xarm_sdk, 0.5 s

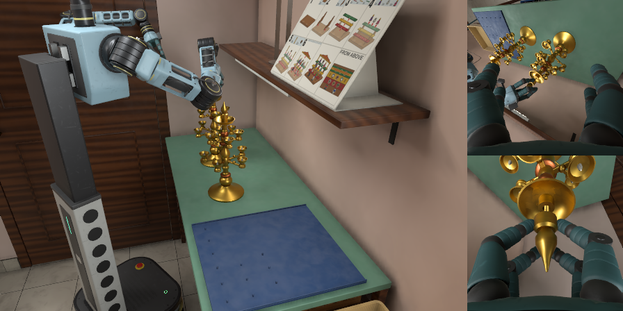R 570 -49 379, 38 28 -88, -59 81 0, 22, tips 19 -18 130, 19 20 131, -19 7 127, -19 -7 127. L 460 201 485, -2 -59 -81, 56 66 -50, 112, tips 19 66 131, 19 -66 131, -19 -66 131, -19 66 131. Base. Camera -424 -1176 782, 63 63 -45, 71 -71 -1
right.set_servo_cartesian([570.2, -48.5, 379.1, -179.8, 28.1, -143.6])
right.set_gripper_position(171)
right.move_thumb(18.9, -18.4, 130.4)
right.move_index(18.6, 20.2, 130.8)
right.move_middle(-18.6, 6.6, 126.8)
right.move_ring(-18.6, -6.7, 126.8)
left.set_servo_cartesian([460.1, 200.9, 485.4, -148.4, 18.7, 151.1])
left.set_gripper_position(850)
left.move_thumb(18.6, 66.1, 131.0)
left.move_index(18.6, -66.1, 131.0)
left.move_middle(-18.6, -66.1, 131.0)
left.move_ring(-18.6, 66.1, 131.0)
base.move(0.0, 0.0, 0.0)

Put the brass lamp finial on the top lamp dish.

right.set_servo_cartesian([569.3, -48.4, 364.2, -179.8, 28.0, -143.6])
right.set_gripper_position(57)
right.move_thumb(18.8, -8.2, 127.3)
right.move_index(18.6, 3.9, 125.4)
right.move_middle(-18.6, 4.4, 124.8)
right.move_ring(-18.6, -3.8, 125.7)
left.set_servo_cartesian([460.0, 200.8, 485.5, -148.4, 18.7, 151.1])
